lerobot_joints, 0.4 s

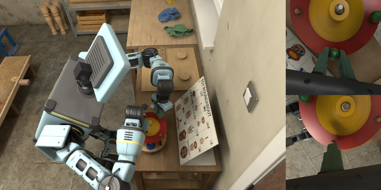R joints 132 36 -77 123 107 -95 5, 391 -103 203, 0 10 -99, 100 -9 -1, 0. L joints 127 19 -77 93 104 -99 -57, 481 25 192, -13 -13 -98, -72 70 0, 21. Torso joints 316. Base. Camera 550 -625 1190, -14 61 -78, 99 14 -6
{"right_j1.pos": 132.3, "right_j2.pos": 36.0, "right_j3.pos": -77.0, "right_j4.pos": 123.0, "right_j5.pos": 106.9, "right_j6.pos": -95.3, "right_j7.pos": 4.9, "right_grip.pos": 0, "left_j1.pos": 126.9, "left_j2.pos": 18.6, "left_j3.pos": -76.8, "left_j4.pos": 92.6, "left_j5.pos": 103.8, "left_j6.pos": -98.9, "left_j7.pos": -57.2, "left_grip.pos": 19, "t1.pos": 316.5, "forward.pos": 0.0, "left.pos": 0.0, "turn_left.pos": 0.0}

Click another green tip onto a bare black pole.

{"right_j1.pos": 130.6, "right_j2.pos": 36.0, "right_j3.pos": -78.1, "right_j4.pos": 124.2, "right_j5.pos": 104.7, "right_j6.pos": -94.2, "right_j7.pos": 5.5, "right_grip.pos": 0, "left_j1.pos": 126.0, "left_j2.pos": 19.2, "left_j3.pos": -77.5, "left_j4.pos": 94.2, "left_j5.pos": 102.6, "left_j6.pos": -98.5, "left_j7.pos": -56.7, "left_grip.pos": 0, "t1.pos": 316.5, "forward.pos": 0.0, "left.pos": 0.2, "turn_left.pos": 0.0}
